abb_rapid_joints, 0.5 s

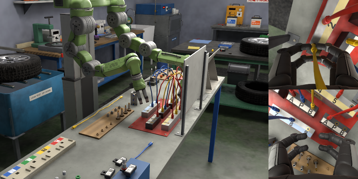R joints 5 -27 65 75 54 -125 98, 485 -188 104, 22 15 -96, 57 -82 0, 27, tips 19 -22 130, 18 21 131, -18 22 130, -18 -22 131. L joints -7 34 29 24 37 -101 61, 654 102 41, 5 -11 -99, -92 -39 -1, 9, tips 20 13 130, 18 -12 130, -18 -4 130, -18 6 130. Torso joints 800. Base. Camera 1134 -1559 720, -43 84 -34, 89 46 1
T_ROB_R: MoveAbsJ [4.6,-27.0,64.9,75.0,54.0,-125.4,97.9], vmax, fine, tool0;
T_ROB_R: g_MoveTo 27.1;
T_ROB_R: Set_thumb [18.8,-21.8,130.4];
T_ROB_R: Set_index [18.4,21.3,130.7];
T_ROB_R: Set_middle [-18.4,22.0,130.3];
T_ROB_R: Set_ring [-18.4,-21.9,130.7];
T_ROB_L: MoveAbsJ [-7.0,34.5,29.0,24.1,36.9,-100.9,60.9], vmax, fine, tool0;
T_ROB_L: g_MoveTo 8.6;
T_ROB_L: Set_thumb [19.9,12.8,130.2];
T_ROB_L: Set_index [18.4,-11.7,129.6];
T_ROB_L: Set_middle [-18.4,-4.1,130.3];
T_ROB_L: Set_ring [-18.4,5.7,130.0];
Set_torso [800.0];
Set_base [0.0,0.0,0.0];

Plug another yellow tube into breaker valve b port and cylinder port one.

T_ROB_R: MoveAbsJ [4.3,-27.2,65.1,75.0,54.0,-125.6,98.3], vmax, fine, tool0;
T_ROB_R: Set_index [18.4,21.3,130.6];
T_ROB_R: Set_middle [-18.4,22.1,130.2];
T_ROB_R: Set_ring [-18.4,-22.7,130.6];
T_ROB_L: MoveAbsJ [-6.9,34.2,27.3,24.0,36.0,-99.1,59.9], vmax, fine, tool0;
T_ROB_L: g_MoveTo 0.0;
T_ROB_L: Set_thumb [18.6,-7.4,117.8];
T_ROB_L: Set_index [18.4,17.5,109.9];
T_ROB_L: Set_middle [-18.4,24.9,105.1];
T_ROB_L: Set_ring [-18.4,-23.3,105.8];
Set_base [0.1,-0.1,-0.1];
